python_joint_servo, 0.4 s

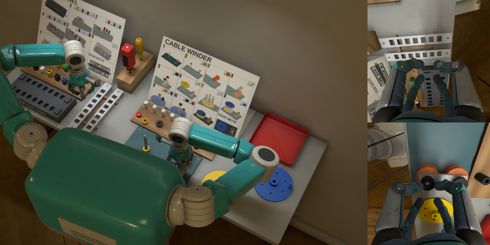R joints 62 39 -64 128 73 -100 148, 305 -119 96, -1 -1 -100, 62 -78 0, 33, tips 0 -23 123, 23 0 123, 0 23 123, -23 0 123. L joints 88 80 -86 116 -80 78 -95, 409 326 185, -1 0 -100, -84 -54 1, 28, tips 0 21 123, 21 0 123, 0 -21 123, -21 0 123. Torso joints 448. Base. Camera -544 -460 1675, 53 21 -82, 37 -93 1
right.servo_j([1.074, 0.675, -1.123, 2.235, 1.281, -1.747, 2.581])
right.gripper.move(0.033)
right.move_thumb(0.000, -0.023, 0.123)
right.move_index(0.023, 0.000, 0.123)
right.move_middle(0.000, 0.023, 0.123)
right.move_ring(-0.023, 0.000, 0.123)
left.servo_j([1.539, 1.400, -1.504, 2.022, -1.396, 1.365, -1.663])
left.gripper.move(0.028)
left.move_thumb(0.000, 0.021, 0.123)
left.move_index(0.021, 0.000, 0.123)
left.move_middle(0.000, -0.021, 0.123)
left.move_ring(-0.021, 0.000, 0.123)
torso.move(0.448)
base.move(0.000, 0.000, 0.000)

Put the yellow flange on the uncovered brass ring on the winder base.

right.servo_j([1.027, 0.960, -1.154, 2.342, 1.286, -1.611, 1.861])
right.gripper.move(0.039)
right.move_thumb(0.000, -0.027, 0.123)
right.move_index(0.027, 0.000, 0.123)
right.move_middle(0.000, 0.026, 0.123)
right.move_ring(-0.026, 0.000, 0.123)
left.servo_j([1.537, 1.399, -1.505, 2.022, -1.398, 1.363, -1.662])
left.move_thumb(0.000, 0.020, 0.123)
torso.move(0.449)
